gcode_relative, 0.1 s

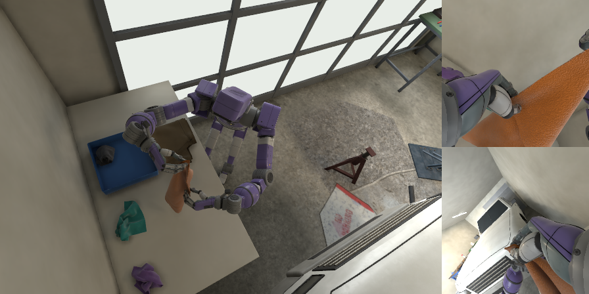R 580 -110 576, -33 92 -21, 94 34 0, 0, tips 15 45 122, 22 60 126, 4 57 125, -13 53 122. L 607 -72 331, -44 -87 -22, -89 46 0, 5, tips 15 -38 123, 21 -57 124, 4 -59 125, -13 -58 122. Base. Camera 955 26 1469, -48 -2 -87, -31 94 15

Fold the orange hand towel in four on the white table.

T2 G91 G1 X0.4 Y-0.4 Z0.0 A0.0 B0.0 C0.0 S0.2
T2 M100 (thumb) 0.6 -5.6 -2.3
T2 M100 (index) 0.1 3.1 -1.1
T2 M100 (middle) -0.1 1.6 -0.5
